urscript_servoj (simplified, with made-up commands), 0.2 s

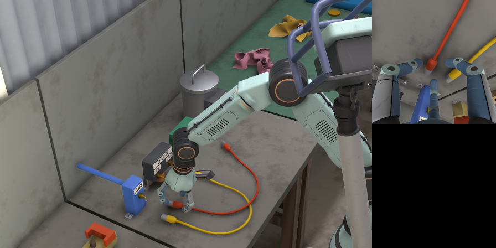R joints -24 21 100 -16 39 -62, 490 197 38, 18 -1 -98, -13 99 -4, 54, tips 0 -35 146, 30 17 146, -31 17 147. Torso joints 86. Base. Camera -289 1318 1347, 44 -67 -60, -86 -51 -5
servoj([-0.4251, 0.3662, 1.7455, -0.2813, 0.6830, -1.0901])
rq_move(159)
set_thumb([0.000, -0.035, 0.146])
set_index([0.030, 0.017, 0.146])
set_middle([-0.031, 0.017, 0.147])
set_torso([0.086])
set_base([0.000, 0.000, 0.0000])

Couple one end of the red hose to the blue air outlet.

servoj([-0.4184, 0.3690, 1.7419, -0.2623, 0.6827, -1.1187])
rq_move(167)
set_thumb([0.000, -0.031, 0.146])
set_index([0.026, 0.015, 0.146])
set_middle([-0.027, 0.015, 0.147])
set_base([0.000, 0.000, -0.0001])
